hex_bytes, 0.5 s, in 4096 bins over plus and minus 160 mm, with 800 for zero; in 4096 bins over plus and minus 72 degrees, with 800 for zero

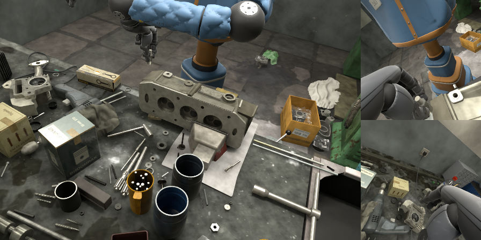R -236 281 801, 0 100 0, -87 0 -49, 96, tips 17 -13 122, 29 106 124, 6 107 125, -18 107 121. L -63 427 763, 8 100 -1, -24 1 -97, 6, tips 16 -35 124, 25 -60 126, 6 -54 124, -14 -43 56. Camera 647, 6 68 73, 100 -9 0

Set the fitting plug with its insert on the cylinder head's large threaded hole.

7FF800800800800800000800800800800800800800800800800800800BBB8AF7E18357E95D7FFF800800800800800800800800800800800800
